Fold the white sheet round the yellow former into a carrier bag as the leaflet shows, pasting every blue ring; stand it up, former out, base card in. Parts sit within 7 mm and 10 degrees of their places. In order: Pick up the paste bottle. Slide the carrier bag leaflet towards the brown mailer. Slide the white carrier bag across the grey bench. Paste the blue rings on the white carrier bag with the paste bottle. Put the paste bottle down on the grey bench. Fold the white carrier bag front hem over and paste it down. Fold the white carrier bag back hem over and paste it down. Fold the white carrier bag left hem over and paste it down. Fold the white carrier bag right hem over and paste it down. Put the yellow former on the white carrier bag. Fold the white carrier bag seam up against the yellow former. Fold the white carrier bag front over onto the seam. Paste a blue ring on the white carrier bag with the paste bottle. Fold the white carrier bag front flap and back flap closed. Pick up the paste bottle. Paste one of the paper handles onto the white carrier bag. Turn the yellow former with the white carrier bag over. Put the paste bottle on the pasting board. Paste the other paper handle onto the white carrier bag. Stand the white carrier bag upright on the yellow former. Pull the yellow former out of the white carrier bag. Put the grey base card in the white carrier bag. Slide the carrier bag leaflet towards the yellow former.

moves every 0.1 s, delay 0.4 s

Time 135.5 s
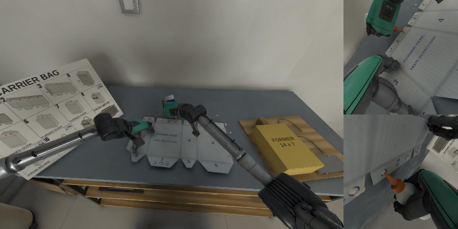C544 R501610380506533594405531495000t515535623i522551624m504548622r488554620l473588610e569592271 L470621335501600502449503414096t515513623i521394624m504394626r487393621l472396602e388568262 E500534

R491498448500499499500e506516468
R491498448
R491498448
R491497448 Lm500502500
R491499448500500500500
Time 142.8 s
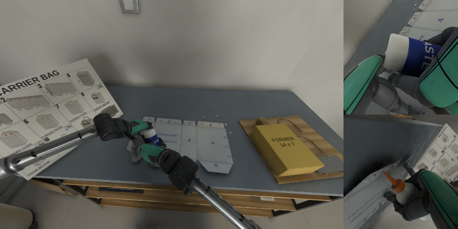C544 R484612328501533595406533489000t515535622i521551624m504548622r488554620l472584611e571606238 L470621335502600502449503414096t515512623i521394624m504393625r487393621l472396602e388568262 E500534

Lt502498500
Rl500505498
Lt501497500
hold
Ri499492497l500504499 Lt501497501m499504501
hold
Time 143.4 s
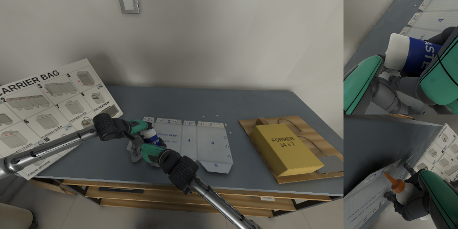C544 R484612328500532595406533489000t515535622i521551624m504548622r488554620l473586610e571606239 L470621335502600503449503414096t516511623i521394624m504393626r487393621l472396602e388568262 E500534

hold
hold
hold
Lm499504500
hold
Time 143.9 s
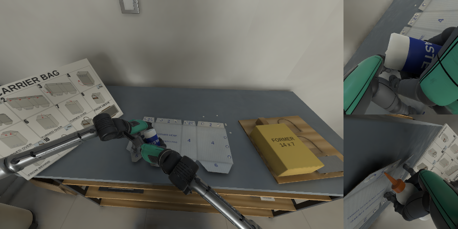C544 R484612328500532595406533489000t515535622i520551624m504548622r488553620l473584610e571606239 L470621335502600502449503414096t516509623i521394624m504393625r487393621l472396602e388568262 E500534

Lt501499500
hold
L500501499
Rt501510497i500493497 L499497499
L495492500m500504501
L485485501t501499501m500502501
Rt501511497r500499500l500499500 L475481503t500501500m501498500
L468481503t499504500m500497500
L470484503
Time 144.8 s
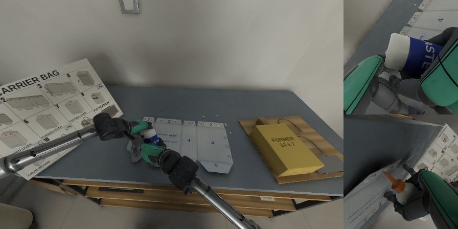C544 R484612327500533595406533489000t515535622i520550623m504548622r488553620l473586610e571606238 L469621335501600501449502414096t516508623i521394624m503396625r487393621l472396602e387567262 E500534

L482491502
L495497501
hold
Rr500498499l500499500
hold
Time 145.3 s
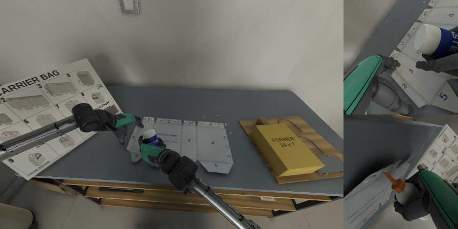C544 R484613327501533595407534489000t515535622i520550623m504548622r488553621l472586609e571606238 L456612336501600501449501414096t515512623i521394624m504394626r487393621l472396602e381559256 E500534

R500500499
R500501499
hold
hold
hold
hold
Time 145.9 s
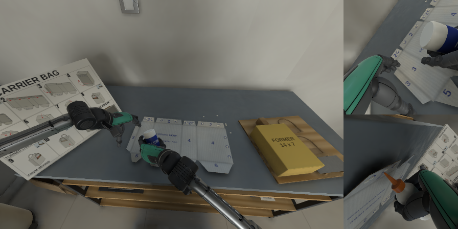C544 R484613327501533595407534489000t515535622i520550623m504548622r488553620l472585609e571606238 L456612336500600501449501414096t515512623i521394624m504394626r487393621l472396602e381559256 E500534

hold
hold
R500499499
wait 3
R500493500i500495498l500499500
R498488500
R486490500500498500500
R476497500500496499500
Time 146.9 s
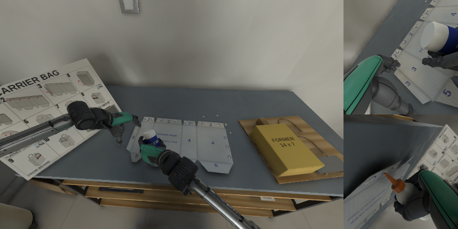C544 R484613327501533594407534489000t515535622i520550623m504548622r488553620l472585609e571606238 L456612336500600501449501414096t515512623i521394624m504394626r487393621l472396602e381559256 E500534

R481503500
R492508499500498500500
R500508499e500501495
R501505500e500501496
R500502500
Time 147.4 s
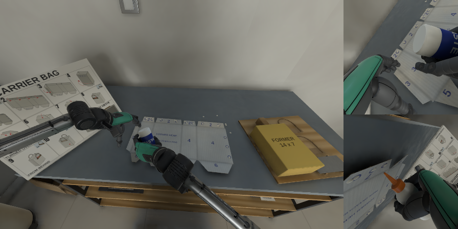C544 R477610327498532595407535486000t515536622i521551623m504548622r488553620l472584609e566606242 L456612336500600501449501414096t515512623i521394624m504394626r487393621l472396602e381559256 E500534

hold
hold
hold
R501491500
R500482500
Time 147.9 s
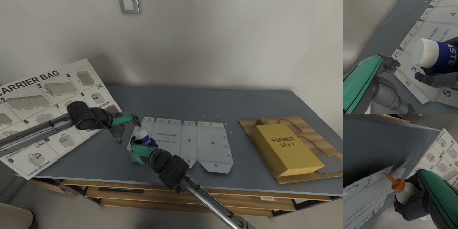C544 R476613327497532595407534485000t515536622i521550623m504548622r488553620l472584609e566607241 L456612336500600501449501414096t515512623i521394624m504394626r487393621l472396602e381559256 E500534

R500476500
R500477500
R500486500
hold
R500499499
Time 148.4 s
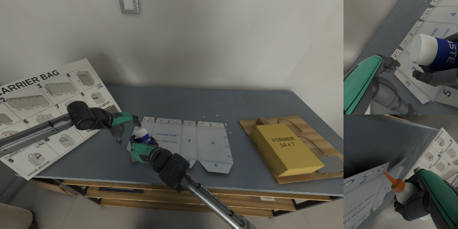C544 R477607327496532595407534485000t515536622i521551623m504548622r488553620l472584609e565606243 L456612336500600501449501414096t515512623i521394624m504394626r487393621l472396602e381559256 E500534

Ri500496499r500497499l500499500
R500499501499500502500
R498496506493497511500
R497492511487494522500
R499489514484494527500
R502488516483496529500
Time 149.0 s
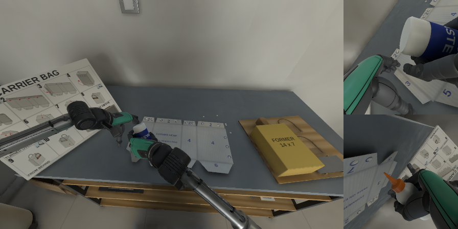C544 R476603327496533594407533485000t515536622i521551623m504548622r488552620l472583609e565606244 L456612336500600501449501414096t515512623i521394624m504394626r487393621l472396602e381559256 E500534

R504486517483498529500e509496506
R505486517482500528500
R507486519482501528500
R509486521481502527500
R512486522481504527500
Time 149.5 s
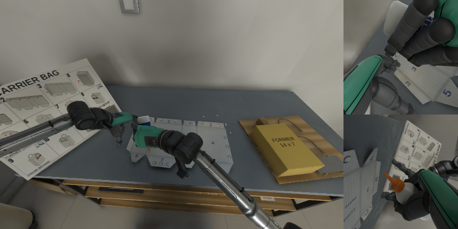C544 R475599334470550581405483475000t515536622i521552624m504548622r487552620l472583609e571604249 L456612336500600501449501414096t515512623i521394624m504394626r487393621l472396602e381559256 E500534

R513487523481505527500e491503498
R515489524482507527500
R516489525482508526500
R518490527482509526500e493501501
R520492529482510526500e489501500
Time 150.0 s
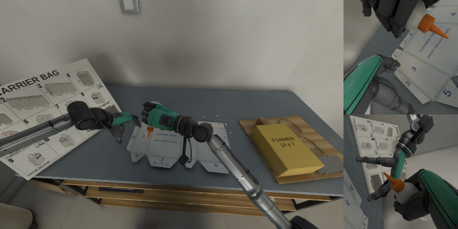C544 R480592344447554565426433495000t515536622i521552624m504548622r487552620l472583609e570603251 L456612336500600501449501414096t515512623i521394624m504394626r487393621l472396602e381559256 E500534

R523494530483511526500e481503497
R525496530483512525500e478504497
R526498530483513525500e480503498
R528500530484514525500e482501500
R530502530485516525500e483500501
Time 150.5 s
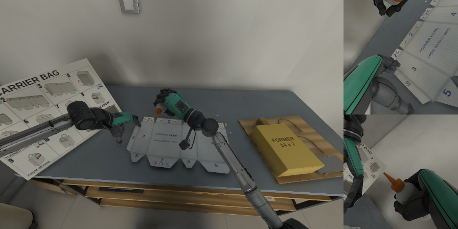C544 R489587359433545559468411531000t515536622i521552624m504548622r487552620l472583609e563605250 L456612336500600501449501414096t515512623i521394624m504394626r487393621l472396602e381559256 E500534

R531504530485517524500e485499503
R533507529485518524500e488498505
R534508529486518524500e497497508
R534510527487519523500e507496512
R536512526487520522500e514494516
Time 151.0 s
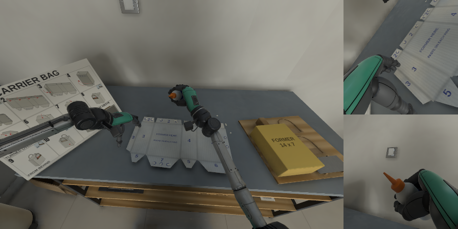C544 R504587376431531566520421558000t515536622i521552624m504548622r487552620l472583609e554605250 L456612336500600501449501414096t515512623i521394624m504394626r487393621l472396602e381559256 E500534

R537515524487521522500e513493517
R537516522488522522500e509491519
R537517520489523521500e506490520
R537517518489524520500e503488522
R537519515489524520500e502486523
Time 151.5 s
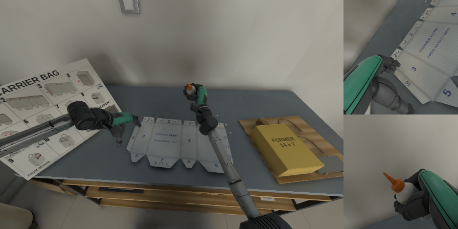C544 R522592389444522580565452559000t515536622i521552624m504548622r487552620l472583609e556602257 L456612336500600501449501414096t515512623i521394624m504394626r487393621l472396602e381559256 E500534

R534518512490523518500e501484524
R521511507493515511500e500489516
R507503502
hold
Ri499494498l500499500
